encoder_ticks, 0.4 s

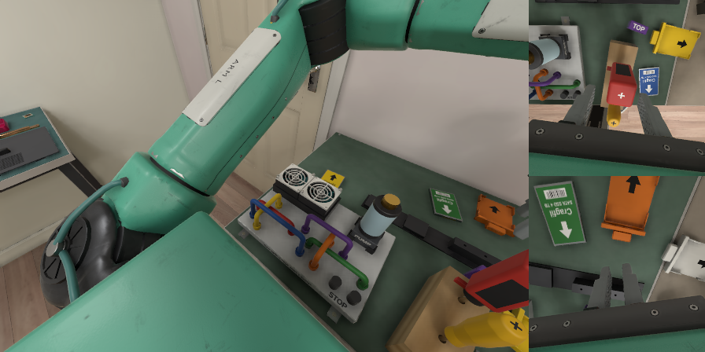R joints 102 34 -96 80 -81 92 22, 684 -211 113, 0 0 -100, 39 -92 0, 16. L joints 120 1 -86 92 120 -92 -96, 419 -137 253, -1 0 -100, -16 -99 0, 58. Torso joints 479. Base. Camera 115 53 471, 51 48 -71, 68 -73 0
3203,2436,959,2955,1126,3099,2301,16,3409,2055,1065,3095,3411,996,953,58,479,0,0,2048

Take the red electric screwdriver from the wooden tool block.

3204,2436,959,2955,1126,3099,2301,16,3403,2043,1063,3100,3406,1009,962,58,478,0,0,2048
